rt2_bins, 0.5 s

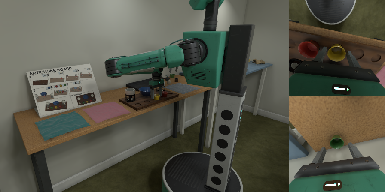R 578 -662 77, 23 -9 -97, 36 93 0, 77. L 378 34 46, 0 0 -100, 26 96 0, 68. Base. Camera -270 1142 523, 53 -77 -35, -83 -56 -1

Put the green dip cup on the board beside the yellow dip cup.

0 128 128 128 128 128 128 76 128 128 164 128 128 128 97 128 128 128
